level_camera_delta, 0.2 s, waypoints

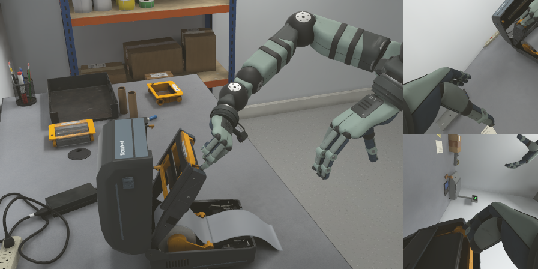R -6 560 874, -66 60 -45, 33 -31 -89, 0, tips 18 37 67, 14 40 105, 5 36 63, -8 33 56. L 226 412 653, 0 100 0, 96 0 29, 81, tips 13 10 103, 18 -89 104, 3 -89 105, -11 -90 102. Camera 844, -1 48 88, 100 1 0

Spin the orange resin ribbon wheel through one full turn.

R495501499500501500500t500500500i500501500m500500501r500500500 L499500500
